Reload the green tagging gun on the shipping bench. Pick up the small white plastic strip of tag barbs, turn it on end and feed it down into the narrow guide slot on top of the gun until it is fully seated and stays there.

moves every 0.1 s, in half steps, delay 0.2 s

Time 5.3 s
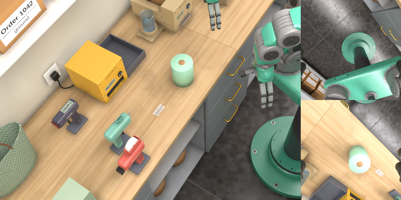C559 R518786519500600500518500402126t500425646i512574647m488574647e580719531 L554793433500600500482500598126t500575645i512426647m488426647e616724436

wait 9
R499502499500502500500 Lt500499500i500501500m500501500
R489510489500512500500t500506500i500494500m500494500 L494502503504496504500t500494500i500506500m500506500
R475522477500524500500t500512500i500489500m500489500 L487506504507494510500t500488500i500512500m500512500
R459532464500536500500t500511500i500489500m500489500 L482508507510490513500t500488500i500512500m500512500
R450540454500544500500t500509499i500490499m500490499 L477510508513488516500t500490500i500511500m500511500
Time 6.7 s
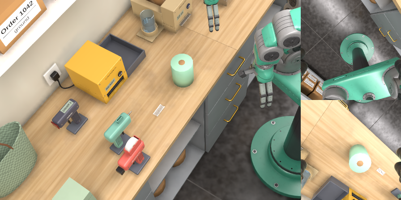C559 R517788517500600500512500401125t500428646i512570647m488570647e579720530 L552793434498600502480497598124t500571646i512430647m488430647e616724435

R447544451499550501500t500507500i500489500m500489500 L472510508515486519500t500493500i500511500m500511500
R447544451500550503500t500506500i500489500m500489500 L473510510515486519500t500495500i500511500m500511500
R447544451500550503500t500506500i500488500m500488500 L473510510514486520500t500495500i500511500m500511500
R447544451499550501500t500506499i500489498m500489498 L474512508514486520500t500494500i500511500m500511500
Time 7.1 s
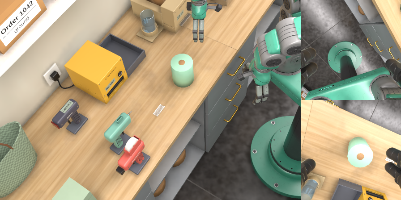C559 R506796508500600500478500402098t500441646i512556647m488556647e568722521 L547795436485598511472485595097t500559646i512445647m488445647e619725432

R448544453499550501500t500507500i500489494m500489494 L474512508514486520500t500493500i500511500m500511500
R447544451500550503500t500508500i500488488m500488488 L474512508515486519500t500492500i500512500m500512500
R447542451500550503500t500509499i500487486m500487486 L473510510515486519500t500491500i500512500m500512500
R447542451500550503500t500509495i500489490m500489490 L473510510514486520500t500491500i500512500m500512500
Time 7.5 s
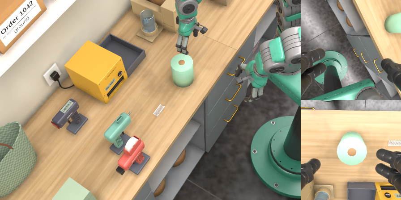C559 R494806497501600501444501417076t500448646i512541643m488541643e556727511 L541798438471594519465471589077t500552646i512458647m488458647e623726428

R447542451499550501500t500509492i500497495m500497495 L474512508512486519500t500491500i500512500m500512500
R448542453499550501500t500509488i500498498m500498498 L474510508514486520500t500491500i500513500m500513500
R450546454500550503500t500511488i500497499m500497499 L474512508514486520500t500489500i500511500m500511500
R452550457500550503500t500510492 L473514510515486519500t500488500i500506500m500506500
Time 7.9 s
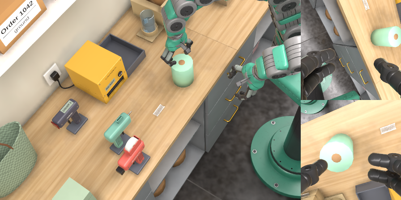C559 R482815487501600501417501444053t500460640i512530631m488530631e544734501 L534800440456587524461457582052t500541646i512472647m488472647e627728425

R457552458499550504500t500506499i500498500m500498500 L473512510515486519500t500487500i500504500m500504500
R461558463497552503500t500503503i500494498m500494498 L476512510514486520500t500487500
R464564468499552501500t500496500i500499500m500499500 L473510510514484520500t500493498i500506498m500506498
R468568473500550503500t500501497 L473512510514484520500t500497500i500501500m500501500
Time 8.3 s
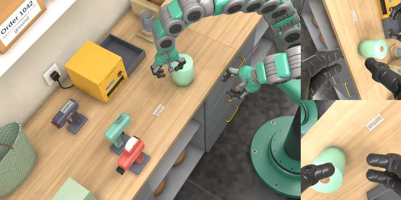C559 R472827478501600501402501479039t500471631i512527630m488527630e532742494 L528803443443577528460443572030t500527646i512480647m488480647e629731422

R475576477500550503500t500502497 L474514511514486520500t500498500i500499500m500499500
R480580480499550501500 L474512511514486520500
R480582483499550501500 L474514511514486517500
R482580484500548503500 L473512510514486517500
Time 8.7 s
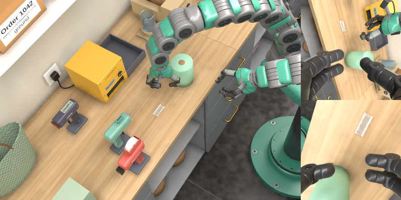C559 R466843472501600501401501517037t500471629i512526630m488526630e524752489 L522804445429564529461430561022t500521646i512482647m488482647e630735419

R482572484500544503500 L476512510511488517500
R486562486500536503500 L481512510511490514500
R490544490500528503500 L484508507507492510500
R493528493499518501500 L489504503504494507500
